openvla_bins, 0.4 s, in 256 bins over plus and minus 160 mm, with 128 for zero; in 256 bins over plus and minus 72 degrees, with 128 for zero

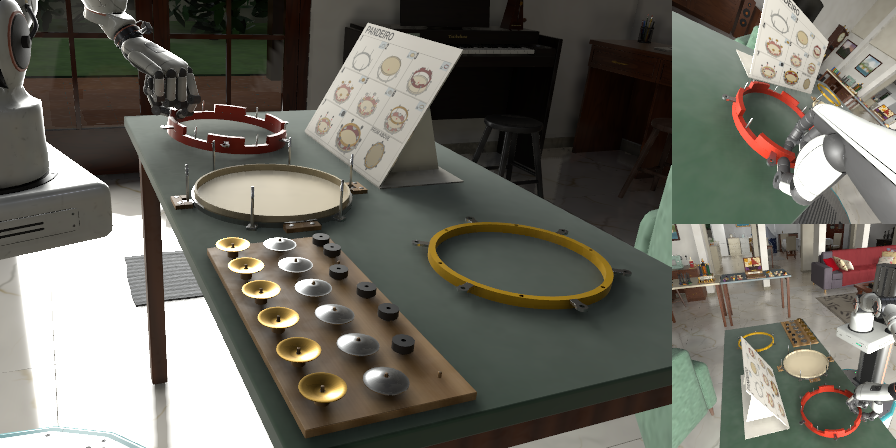R -374 -242 1556, 6 94 33, 91 9 -41, 0, tips 24 55 154, 26 82 156, 10 64 89, -14 61 79, -31 59 72. Base. Camera 426, 6 -92 -38

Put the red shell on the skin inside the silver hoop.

128 124 126 127 129 126 0 128 128 128 128 128 128 128 128 128 128 128 128 128 128 128 128 128 128
